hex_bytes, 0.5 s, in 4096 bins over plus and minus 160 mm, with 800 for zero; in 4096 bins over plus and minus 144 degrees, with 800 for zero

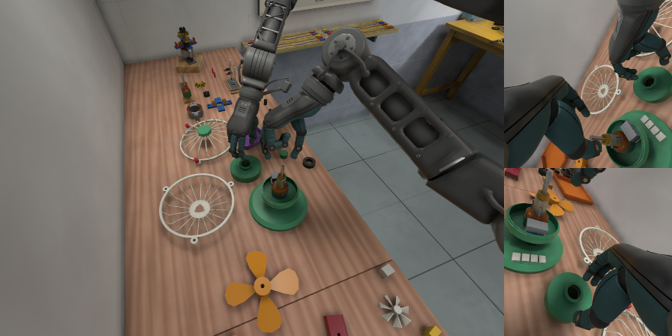R -24 479 482, 1 100 0, -49 1 -87, 50, tips 15 15 124, 24 80 126, 6 80 126, -10 40 66. L 59 376 358, 1 94 -33, 100 -1 1, 27, tips 14 -18 124, 15 -76 125, 6 -43 74, -10 -40 66. Base. Camera 560, -1 76 64, 100 1 0

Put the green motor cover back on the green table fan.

84381F83180080180879D80080080080080080080080080080080080036179995181895C940B96800800800800800800800800800800800800800800800
